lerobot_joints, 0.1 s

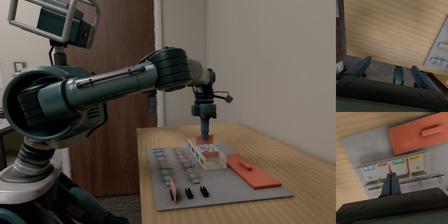R joints 105 16 -102 79 -75 85 -118, 507 -44 85, 1 0 -100, -1 -100 0, 1. L joints 102 70 -79 125 -74 105 -123, 344 282 146, 0 0 -100, 0 -100 0, 110. Torso joints 266. Base. Camera 258 -800 305, 15 98 -16, 99 -16 -2
{"right_j1.pos": 104.9, "right_j2.pos": 16.0, "right_j3.pos": -102.5, "right_j4.pos": 79.5, "right_j5.pos": -74.9, "right_j6.pos": 84.7, "right_j7.pos": -118.5, "right_grip.pos": 1, "left_j1.pos": 101.7, "left_j2.pos": 69.9, "left_j3.pos": -79.5, "left_j4.pos": 124.6, "left_j5.pos": -74.1, "left_j6.pos": 105.2, "left_j7.pos": -122.9, "left_grip.pos": 100, "t1.pos": 266.3, "forward.pos": 0.0, "left.pos": 0.0, "turn_left.pos": 0.0}

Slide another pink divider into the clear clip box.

{"right_j1.pos": 104.5, "right_j2.pos": 16.1, "right_j3.pos": -102.7, "right_j4.pos": 79.6, "right_j5.pos": -75.2, "right_j6.pos": 84.3, "right_j7.pos": -118.3, "right_grip.pos": 0, "left_j1.pos": 101.7, "left_j2.pos": 69.9, "left_j3.pos": -79.5, "left_j4.pos": 124.5, "left_j5.pos": -74.1, "left_j6.pos": 105.2, "left_j7.pos": -122.9, "left_grip.pos": 100, "t1.pos": 266.3, "forward.pos": -0.2, "left.pos": -0.1, "turn_left.pos": 0.0}
